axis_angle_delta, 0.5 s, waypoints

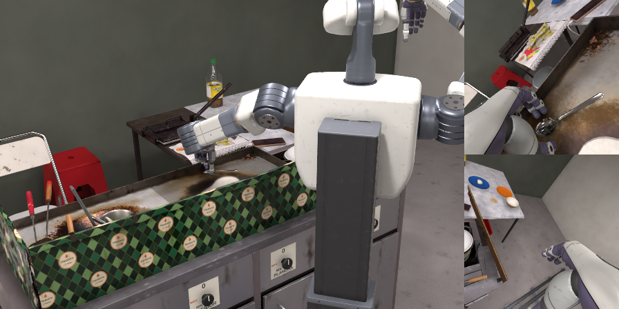R 642 -82 800, 0 0 -100, 100 0 0, 96, tips 15 -12 123, 21 106 124, 4 106 125, -13 107 122, -28 104 102. L 570 619 256, 0 -1 -100, -85 -53 1, 44, tips 15 -17 124, 24 -76 126, 6 -76 125, -10 -40 66, -21 -39 59. Base. Camera -1330 -143 1236, 86 30 -41, 31 -95 -4

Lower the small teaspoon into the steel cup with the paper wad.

right position: 0.0 0.0 0.0
left position: 0.0 -0.1 -0.9; rotation: 0.27 -0.65 0.72 0.1; gripper: 4.4; thumb: 0.0 0.0 0.0; index: 0.0 0.1 0.0; middle: 0.0 -0.1 0.1; ring: -0.1 0.0 0.0; little: 0.1 0.0 -0.1
base: 0.0 0.0 0.0
